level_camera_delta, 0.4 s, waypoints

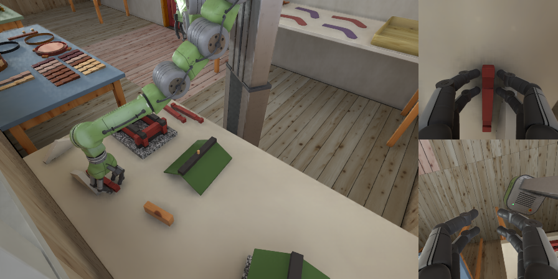R -152 540 1434, 0 100 0, 63 0 -78, 33, tips 19 -25 146, 18 24 146, -18 24 147, -18 -24 147. L -367 736 513, 0 100 0, -52 0 -85, 29, tips 19 22 147, 18 -23 147, -18 -23 147, -18 23 147. Base. Camera 756, 0 70 72, 100 0 0

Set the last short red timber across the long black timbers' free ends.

R500500500500500500501t500500500i500500500m500500500r500500500 L501499500500500500498t500498500i500502500m500501500r500499500 B500500500
